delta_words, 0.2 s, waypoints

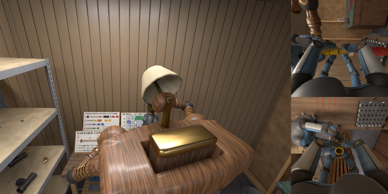R 71 713 936, 0 100 0, 77 0 -64, 23, tips 0 -21 178, 21 -1 178, 0 22 178, -22 0 178. L 62 777 936, 98 0 -19, -13 70 -70, 33, tips 0 23 177, 28 0 178, 0 -30 178, -24 -2 178. Base. Camera 1127, 2 39 92, 100 -5 0

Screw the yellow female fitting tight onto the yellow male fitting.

R right 0 cw 4 close 15t500508495i487500493m500486493r515500492 L right 0 tipaway 0 close 15t498493497i489492495m508511495r513509494 B500500500
